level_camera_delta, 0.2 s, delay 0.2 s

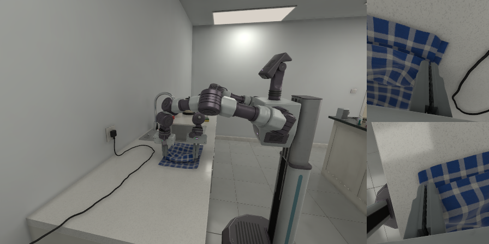R 69 430 819, -8 92 -38, -98 -1 19, 2. L -101 432 855, -2 99 12, -98 -4 18, 2. Camera 1387, 0 26 97, 100 -1 0

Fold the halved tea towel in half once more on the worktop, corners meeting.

R497530481502500500498 L497532482498500500498
